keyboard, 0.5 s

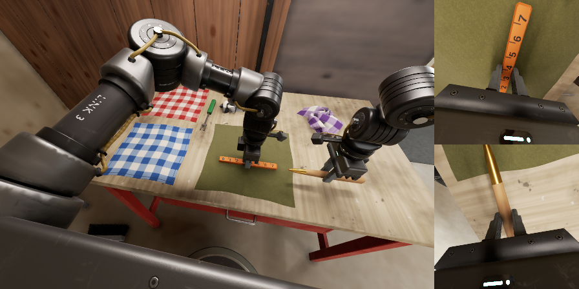R 339 454 253, 0 100 0, 17 0 98, 22. L 111 501 333, 0 100 0, -17 0 -98, 21. Base. Camera 1338, 0 77 64, 100 0 0

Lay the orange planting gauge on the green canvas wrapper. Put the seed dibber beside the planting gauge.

R> x8 L> r3 z13
